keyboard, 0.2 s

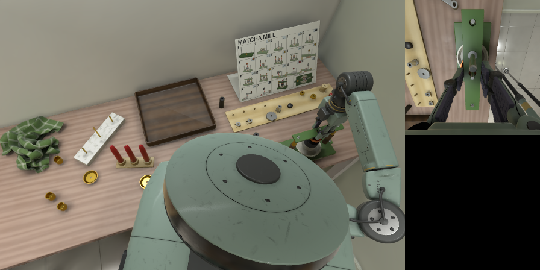R 419 786 480, 0 100 0, 30 0 -95, 32. Base. Camera 941, -1 86 51, 100 1 0

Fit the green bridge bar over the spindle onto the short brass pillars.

> f4 x8
